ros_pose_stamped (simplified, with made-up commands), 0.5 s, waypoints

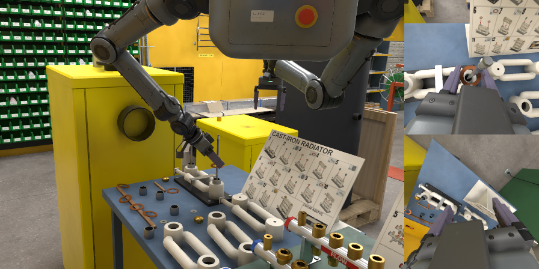R 534 6 347, 0 0 -100, 0 -100 0, 94. L 344 183 160, 30 -60 -74, -90 -44 0, 50. Base. Camera -940 15 608, 95 17 -26, 18 -98 3
right_pose: {position: {x: 0.5344, y: 0.0063, z: 0.3472}, orientation: {x: 1.000, y: 0.000, z: 0.000, w: 0.000}}
right_gripper: {position: 0.0940}
left_pose: {position: {x: 0.3439, y: 0.1834, z: 0.1601}, orientation: {x: 0.793, y: -0.492, z: 0.304, w: 0.190}}
left_gripper: {position: 0.0496}
base: {forward: 0.0000, left: 0.0000, turn_left: 0.000}

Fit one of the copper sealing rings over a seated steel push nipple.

right_pose: {position: {x: 0.5346, y: 0.0062, z: 0.3476}, orientation: {x: 1.000, y: 0.000, z: 0.000, w: 0.000}}
left_pose: {position: {x: 0.3443, y: 0.1834, z: 0.1116}, orientation: {x: 0.794, y: -0.492, z: 0.304, w: 0.189}}
left_gripper: {position: 0.0467}
